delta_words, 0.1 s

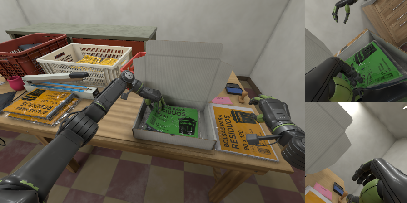R 399 360 381, 18 66 73, 5 -75 66, 31, tips 15 24 124, 21 70 125, 4 70 125, -13 71 122, -28 73 109. L 23 475 494, 26 97 -4, -95 26 19, 10, tips 15 -34 125, 25 -57 127, 7 -61 125, -10 -42 58, -21 -41 53. Base. Head 10 40. Camera 1346, 0 64 77, 100 0 0

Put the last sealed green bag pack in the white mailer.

R left 35 up 31 away 18 tipright 8 open 1t500500500i500499500m500500500r500501500l500500500 L left 1 up 1 open 39t500523500i499479499m500482500r500501505l500502503 B500500500
